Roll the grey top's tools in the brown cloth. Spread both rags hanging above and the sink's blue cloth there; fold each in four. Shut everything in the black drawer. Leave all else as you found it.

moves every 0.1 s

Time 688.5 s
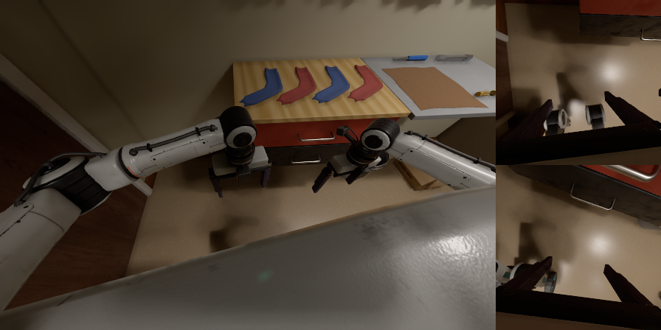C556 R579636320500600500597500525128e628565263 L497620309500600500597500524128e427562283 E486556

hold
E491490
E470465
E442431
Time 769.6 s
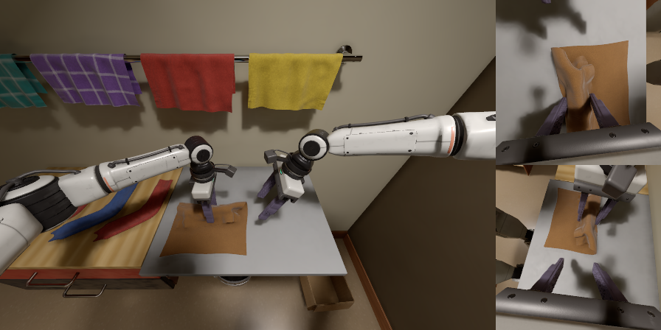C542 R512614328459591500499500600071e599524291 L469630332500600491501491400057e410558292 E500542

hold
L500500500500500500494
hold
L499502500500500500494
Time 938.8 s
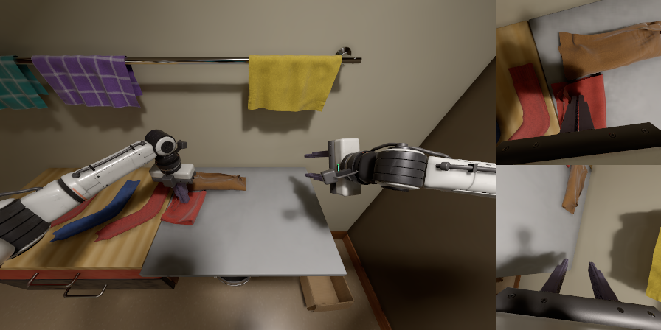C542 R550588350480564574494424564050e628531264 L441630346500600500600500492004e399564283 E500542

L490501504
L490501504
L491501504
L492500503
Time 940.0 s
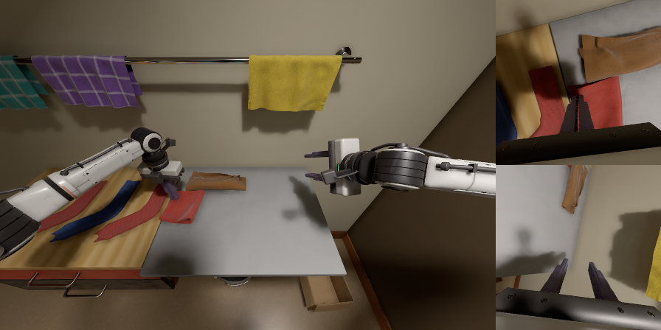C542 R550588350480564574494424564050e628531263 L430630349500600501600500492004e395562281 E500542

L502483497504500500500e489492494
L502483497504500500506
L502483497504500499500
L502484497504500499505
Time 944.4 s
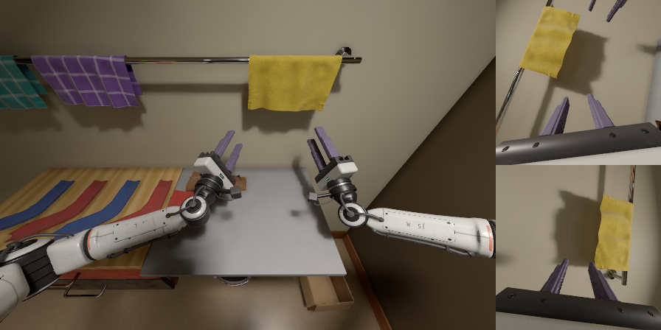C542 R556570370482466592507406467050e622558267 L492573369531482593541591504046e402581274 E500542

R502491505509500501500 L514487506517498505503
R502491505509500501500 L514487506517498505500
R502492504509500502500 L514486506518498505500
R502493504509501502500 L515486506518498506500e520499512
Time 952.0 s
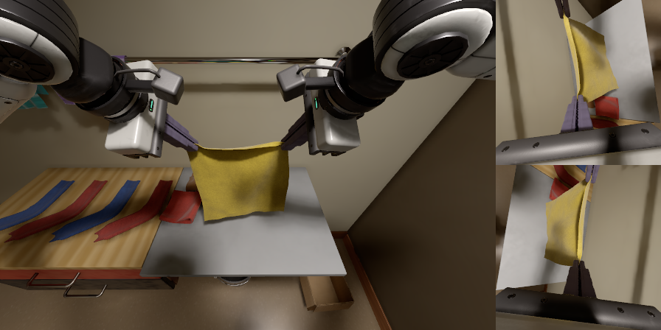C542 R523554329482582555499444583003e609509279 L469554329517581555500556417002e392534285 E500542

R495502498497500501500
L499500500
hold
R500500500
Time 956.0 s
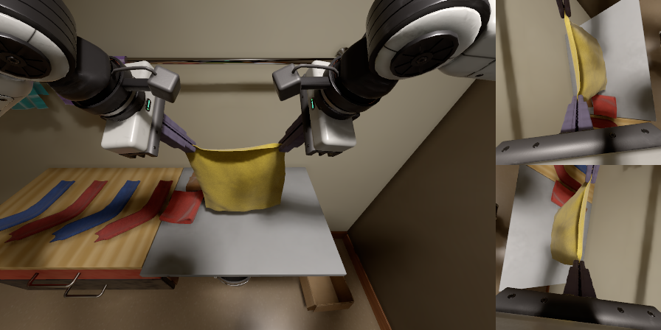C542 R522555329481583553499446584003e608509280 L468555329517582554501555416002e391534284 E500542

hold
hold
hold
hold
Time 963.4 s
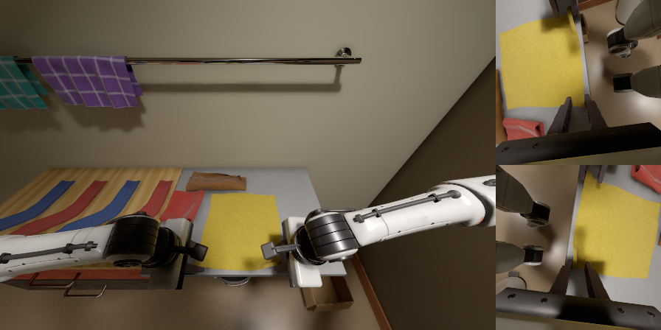C542 R522627292483597518499482598032e607545287 L468627292517597519501519402032e383566266 E500542

R500482505496500500500 L500482505495500500500
R501480507496500500500 L499479507495500500500
R500481507496500500500 L500481506496500500500
R499488504497500500500 L500488504
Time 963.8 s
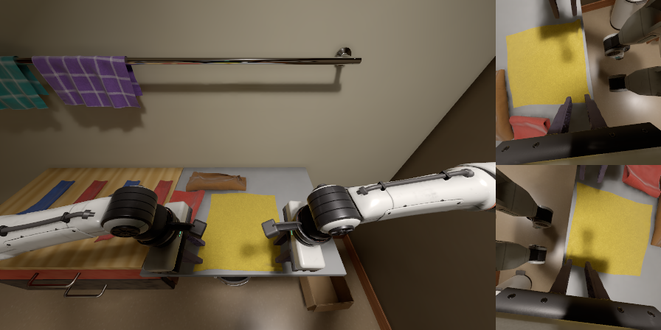C542 R522619295483598512499487599032e608539286 L468619295517598513501513401032e384562270 E500542

L500497502499500500500
L500500500
hold
R500500500 L500500501
R500499505 L500499506
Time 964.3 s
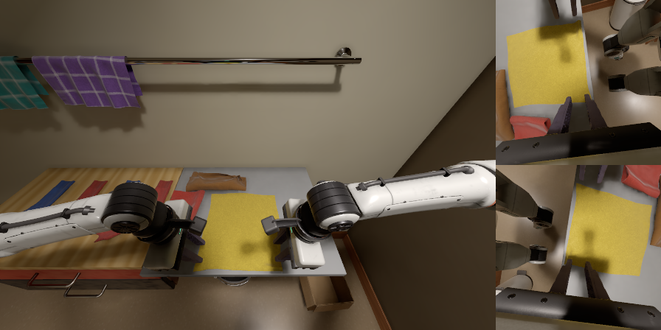C542 R522619295483598512499488599032e608538286 L468618295517598512501512401032e384562270 E500542

R501497512499500500500 L501497512
R501496517 L501496518499500500500
R501495521499500500500 L500495522498500500500
R502494525498500499500 L500494526498500500500
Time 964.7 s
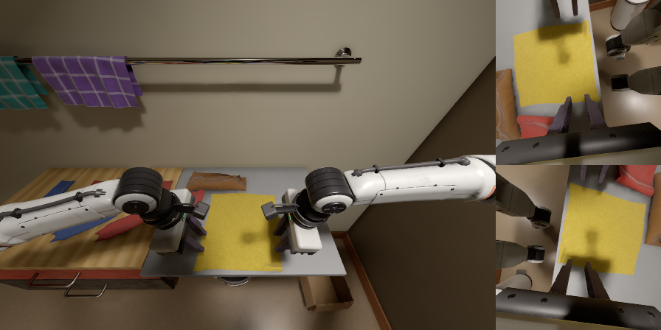C542 R522617301483598511499489599032e608537286 L468617301517598511501511401032e386561273 E500542

R502493528498500499500 L501493529498500501500
R502493529498500500500e495494504 L501494530498500501500
R502494529498500500500 L501494530498500500500
R501495528498500500500 L500496530
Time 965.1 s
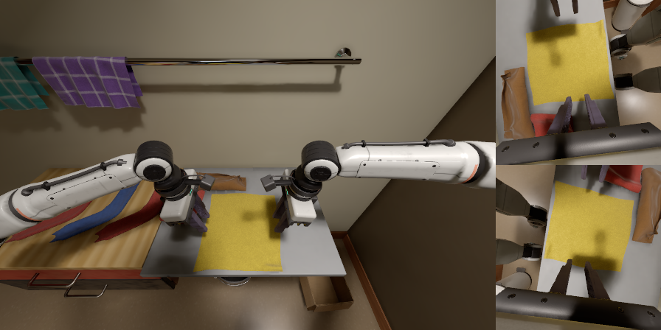C542 R523614315484598506499493600032e605536288 L469614315516598506501506400032e391559279 E500542

R501498528498500499500 L500498530499500501500
R502502528 L501502529499500501500
R502506528499501500500 L501505529499500500500
R502509528499501500500 L501508529499500500500e513498511
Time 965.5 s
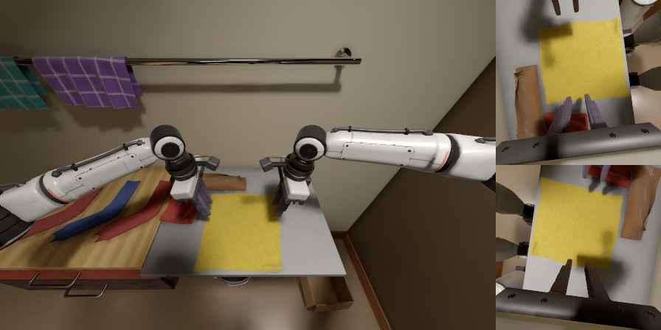C542 R524614326485599504499496600032e601537291 L469615327516599504500504400032e397559284 E500542

R501510528499500499500e487504507 L501510530499499501500
R502510528e483503509 L500510530
R502509528499500500500 L500510528500500500500
R501510526499500500500 L501509526499500500500
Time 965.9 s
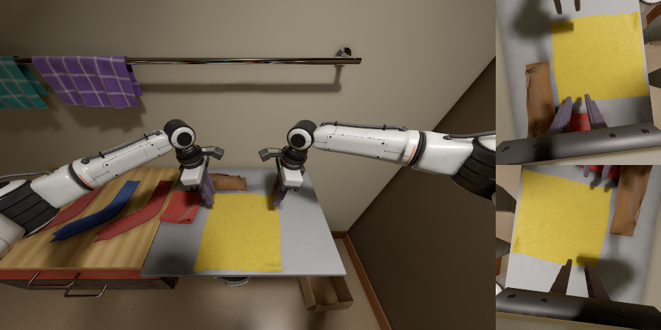C542 R525619340485599501499499600032e594539295 L469619341515599502501502400032e404558289 E500542

R501509523 L501509524
R501506518500500499500 L500507519500500501500
R501504513 L500505513
R500503507 L500502507
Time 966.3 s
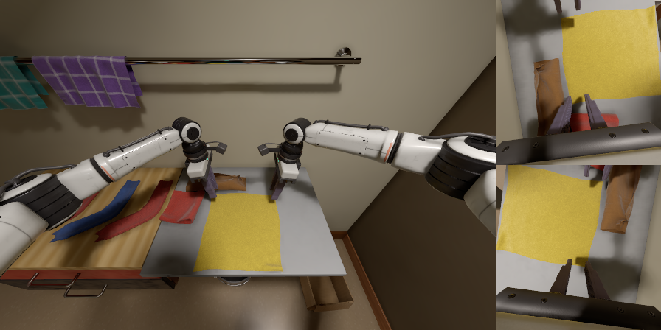C542 R525622348486599500499500600032e588542297 L470622350514599500501500400032e411558293 E500542

hold
hold
L500500500
L500501500
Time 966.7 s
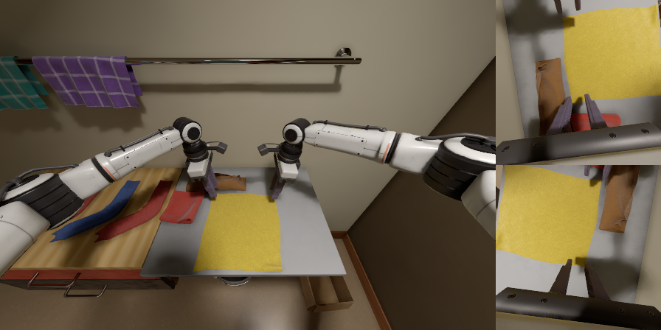C542 R525623349486599500499500600032e587542297 L470622351514599501501501400032e412558293 E500542

R500503501 L500504500
R500506501 L500507501
R499510501 L500510501
R499512501 L500512501
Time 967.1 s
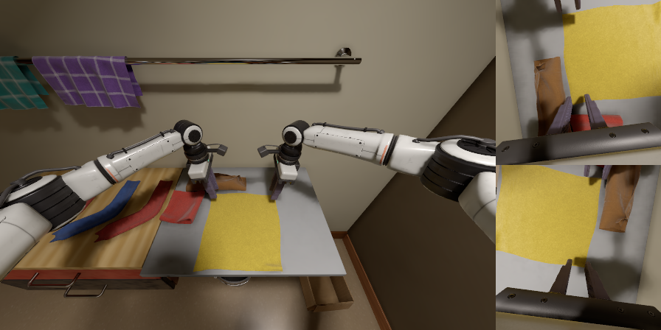C542 R525625349486599500499500600032e587543297 L469625351514599500501500400032e412559293 E500542

R499513500500501500500 L500513501
R499513501 L500513501
R499511501 L500511501
R499508500 L500508501
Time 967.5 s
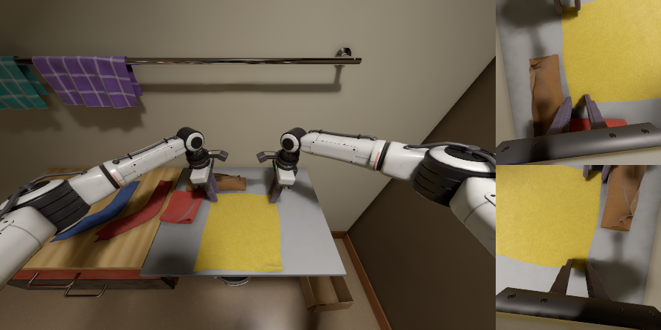C542 R525631349486599500500500600032e585546297 L470631351514599500501500400032e413562292 E500542

hold
hold
L500500500
R500500501
L500500500499500500500
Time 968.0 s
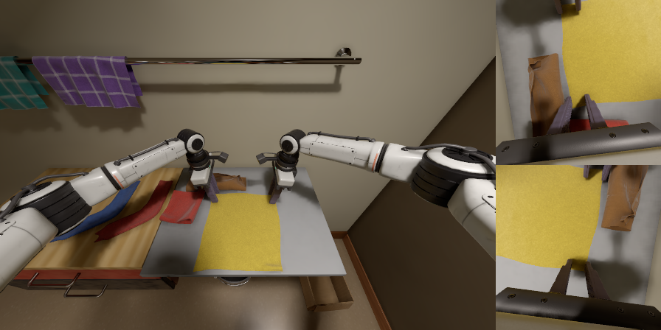C542 R525631349486599500500500600032e585547297 L470632351514599501501501400032e413562292 E500542

hold
hold
hold
R500501500 L500502500
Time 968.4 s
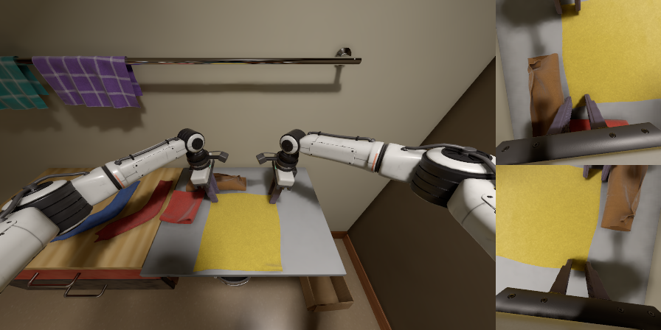C542 R524631349486599500500500600032e585547297 L470632351514599500501500400032e414562292 E500542

R499503500 L500503500
R499504500 L500504500
R500503500 L501504500
R500503500 L501504500
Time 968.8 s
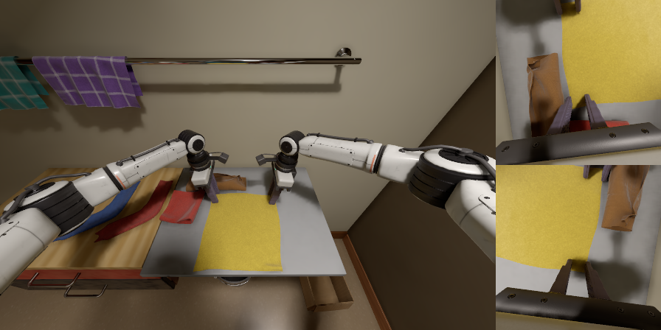C542 R524633350486599500500500600032e585548297 L470633352514599500501500400032e414562292 E500542

R500503500499500500493 L501506499500500500492
R500504499
R500504499500500500493
hold
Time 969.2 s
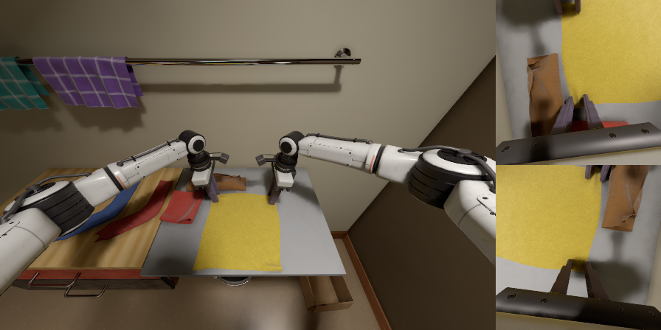C542 R524633350486599500499500600025e584548298 L470633352514599500501500400024e414563293 E500542

L500505499
hold
R500504500499500500495 L500505499500500500496
R500504498 L500505498
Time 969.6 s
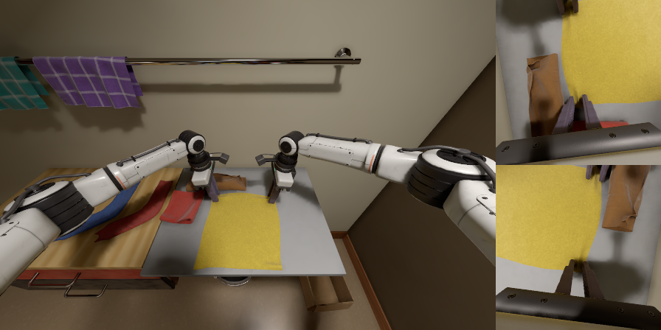C542 R524633350486599500499500600020e584548298 L470633351514599501501500400020e414563292 E500542

R500504497500500500494 L500505497500500500494
R501503496 L500505496
R501504496500500500496 L499505496499500500496
R501504496 L499505495
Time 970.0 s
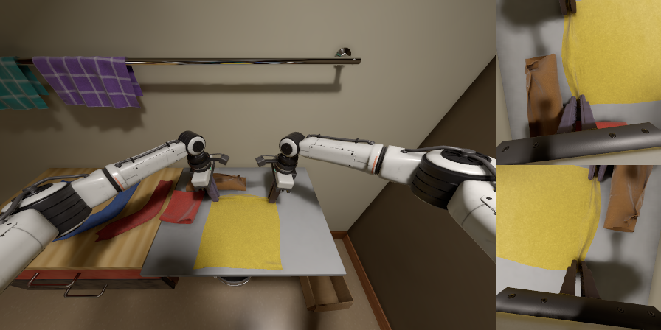C542 R524633348486599501499499600010e585548297 L470633351514599501501501400010e413563292 E500542

R501504496499500500497 L499505495499500500497
R500504496 L499505495
R500504496499500500495 L500505496499499500495
R501504495 L500505495
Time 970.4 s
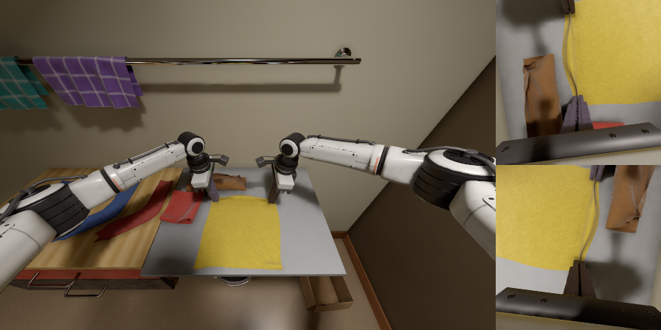C542 R524633347486599500499500600002e586548297 L470633349514599500501500400002e412563291 E500542

R501504496 L500505495
R501504496 L499505496
R501504496 L499505496
hold
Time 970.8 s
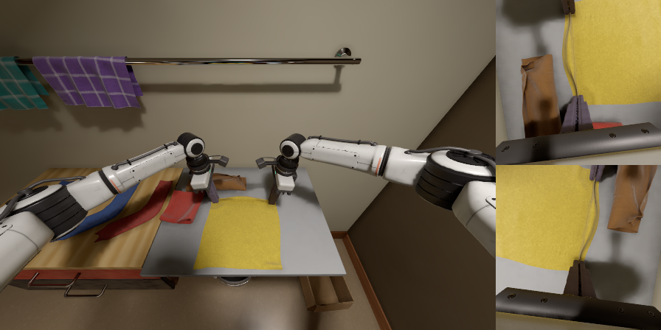C542 R524633346486599500499499600002e587548297 L470633348514599500501500400002e411563291 E500542

hold
hold
R501500498 L499500498
R501495498 L499496498500500500500
R500488499 L499489499
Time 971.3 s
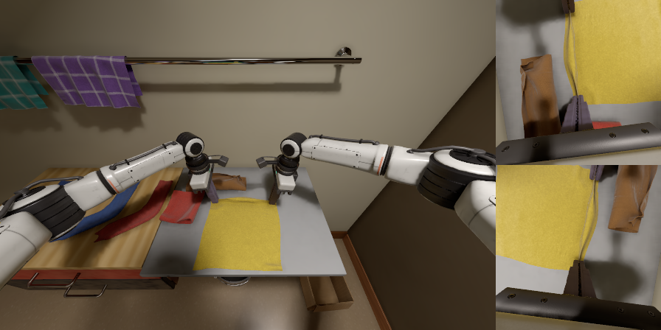C542 R524631345486599500499500600002e588547296 L470632347514599500501500400002e411563290 E500542

R499483498 L500483498
R500480497 L500480497
R500480497 L500480496
R500481493501500500500 L499481493500501500500
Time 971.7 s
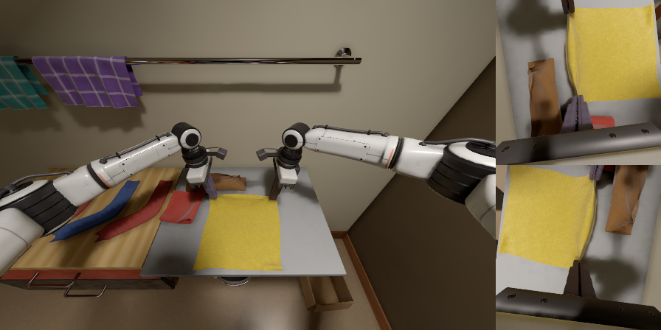C542 R524623344486599500499500600002e590543296 L470623345514599501501501400002e409560291 E500542

R499483489 L499482489501501500500
R499484487502500500500 L499484486502500499500
R499485486502500500500 L499486485502500500500
R498487485502500501500 L499488484502500500500
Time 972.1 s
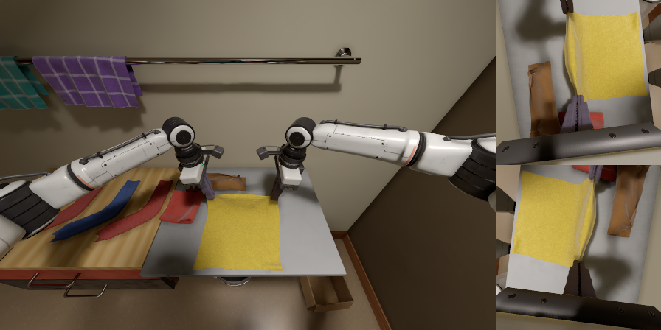C542 R524616338486599504499496600002e595540294 L469616339514599504500504400002e403558288 E500542

R498490483502500501500e511490495 L499489483502500499500
R499492482502500500500e511490495 L498492481502500499500
R498494481502500500500 L498495479502500500500
R499496480502500500500 L499496479502500500500
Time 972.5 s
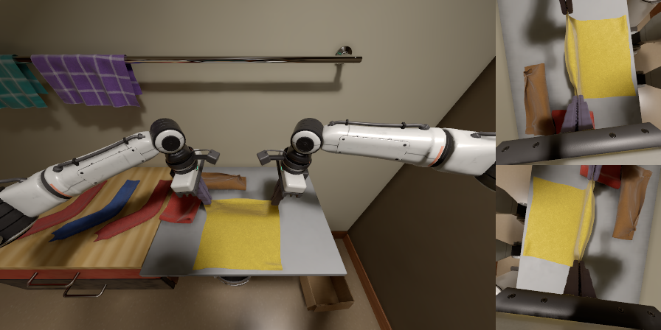C542 R523611330485599508500492600002e599535292 L468612331515599508501508400002e397558285 E500542

R499496480503500501500 L499495480503500500500e487495491
R498497480503500501500 L498497480503500499500e487496490
R498499481503500500500 L498499480502500499500
R498502481502500500500 L498502479502500500500
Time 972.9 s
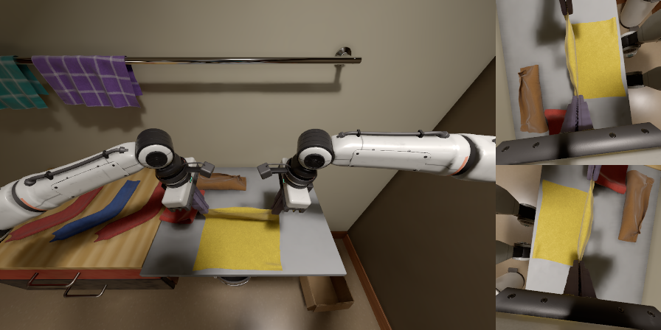C542 R522611321485598513500487599002e603535289 L468611322516598513501513401002e391557280 E500542

R498504481502499501500 L499505480503501500500
R499506481503499501500 L499506480503501500500
R499506481503500500500 L498506480503500499500
R498507480502500500500 L498506480502500499500
